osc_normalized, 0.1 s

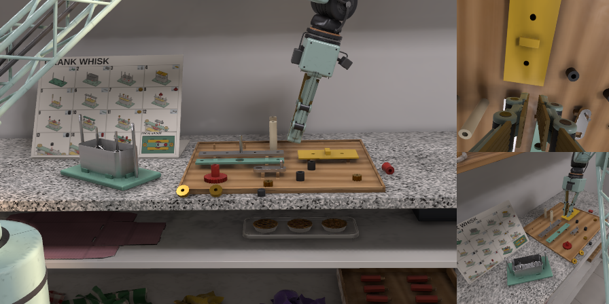R 79 -855 86, 15 23 -96, -78 62 3, 15. Base. Camera -1131 209 492, 79 -55 -27, -58 -81 -3

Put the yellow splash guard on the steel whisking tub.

[-0.056, -0.105, -0.014, -0.081, 0.044, -0.011, 0.83, 0.000, 0.000, 0.000]
